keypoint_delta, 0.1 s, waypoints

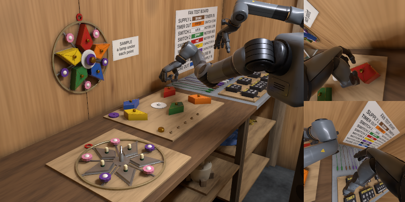R 384 303 1570, 0 100 0, -30 0 95, 96, tips 17 -13 122, 29 106 123, 6 107 125, -18 107 121. L 97 503 1585, 0 100 -1, 98 0 17, 12, tips 17 -26 107, 26 -66 109, 6 -44 75, -13 -40 66. Base. Camera 586, 0 36 93, 100 0 0

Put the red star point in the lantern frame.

R499500498 L501515503504501505495501502t500500500i500500500m500500500r500500499 B500500501
